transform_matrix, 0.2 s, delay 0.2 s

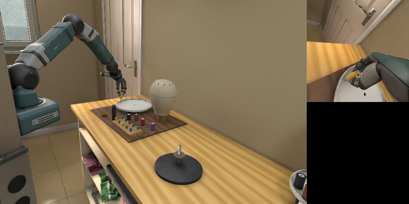R 723 9 903, 0 0 -100, 100 -1 0, 18, tips 15 29 124, 24 62 125, 7 62 126. Camera -417 -800 1308, 85 42 -32, 45 -89 3
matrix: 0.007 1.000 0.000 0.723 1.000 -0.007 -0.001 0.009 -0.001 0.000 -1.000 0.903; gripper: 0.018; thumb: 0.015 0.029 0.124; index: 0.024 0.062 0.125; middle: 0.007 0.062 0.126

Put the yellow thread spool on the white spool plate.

matrix: 0.006 1.000 0.000 0.723 1.000 -0.006 0.000 0.009 0.000 0.000 -1.000 0.892; gripper: 0.003; thumb: 0.016 0.042 0.121; index: 0.023 0.058 0.124; middle: 0.006 0.054 0.123
